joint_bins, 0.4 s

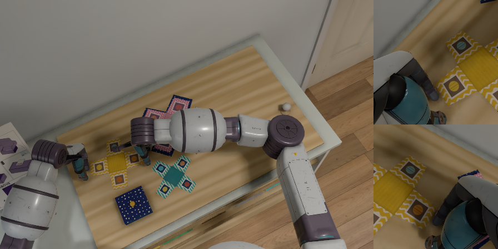R joints 119 12 -78 92 69 -95 76, 717 176 40, -37 4 -93, 93 3 -37, 11, tips 22 36 154, 23 80 155, 9 54 93. L joints 117 66 -74 98 83 -84 24, 732 408 40, -38 2 -92, -92 12 38, 12, tips 22 -35 154, 23 -80 155, 9 -54 93. Torso joints 288. Base. Camera 152 64 1342, 44 -5 -90, -28 -96 -9

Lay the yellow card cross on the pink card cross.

127 128 128 128 127 129 128 25 128 128 128 128 129 128 128 128 128 127 128 128 128 128 129 128 24 128 128 128 128 128 128 128 128 128 128 128 128 128
